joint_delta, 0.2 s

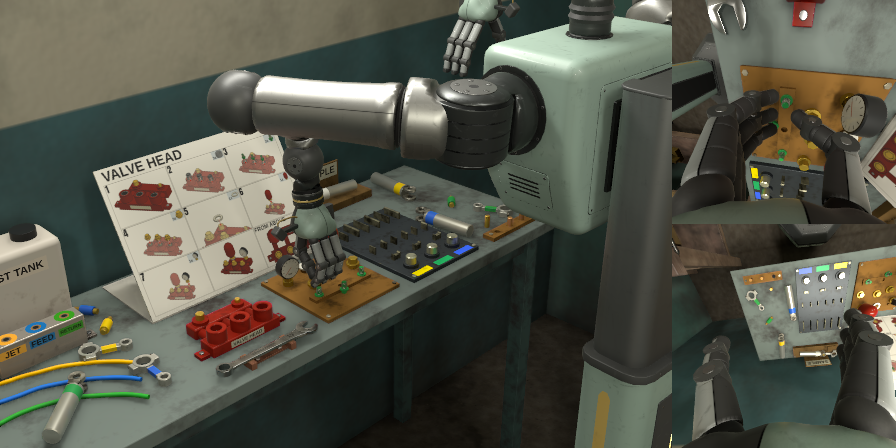R joints 151 36 -132 110 -74 43 62, 476 -241 396, 0 0 -100, 0 100 0, 126, tips 0 -75 145, 23 74 147, 0 74 147, -23 74 147. L joints 94 37 -116 102 -69 5 -24, 475 207 56, -12 -1 -99, 99 4 -12, 14, tips 0 17 143, 23 -15 145, 0 -14 145, -23 -14 145. Torso joints 785. Base. Camera -693 1105 873, 70 -57 -43, -64 -77 -3

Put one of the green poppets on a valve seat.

L493492481492521490499506t500502502i500496501m500496501r500496501 B500500500
